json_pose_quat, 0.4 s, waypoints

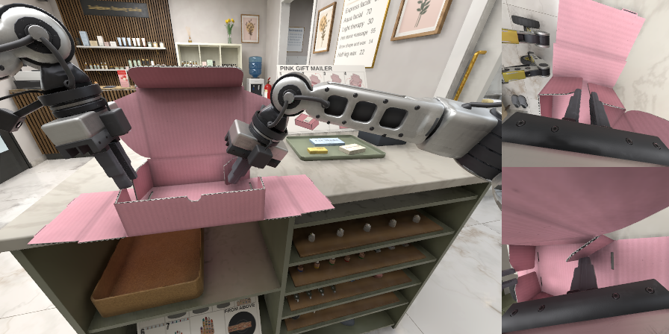R 495 -56 912, 28 45 -85, 13 -89 -43, 0. L 465 141 951, 5 -19 -98, 100 -1 5, 17. Base. Head -12 27. Camera 129 -18 1122, 87 -18 -45, -20 -98 0
{"right": {"position": [0.495, -0.056, 0.912], "rotation": [0.229, -0.961, -0.032, -0.152], "gripper": 0.000}, "left": {"position": [0.465, 0.141, 0.951], "rotation": [0.086, 0.709, 0.698, -0.052], "gripper": 0.017}, "base": [0.000, 0.000, 0.000], "head": [-0.202, 0.468]}

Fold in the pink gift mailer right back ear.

{"right": {"position": [0.456, -0.085, 0.965], "rotation": [0.226, -0.965, -0.026, -0.132]}, "left": {"position": [0.465, 0.141, 0.943], "rotation": [0.081, 0.710, 0.697, -0.054], "gripper": 0.019}}
